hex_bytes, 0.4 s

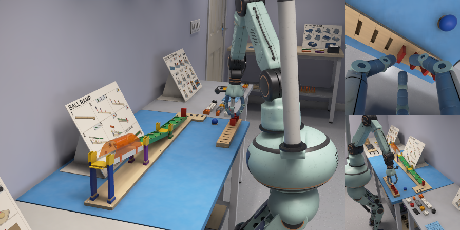R 308 594 1939, 0 100 -1, 30 1 95, 27, tips 0 -21 147, 19 11 147, -18 11 147. Base. Camera 679, 0 30 95, 100 -2 0

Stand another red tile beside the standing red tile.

80480990B800800800CFD800800800800800800800800800800800800
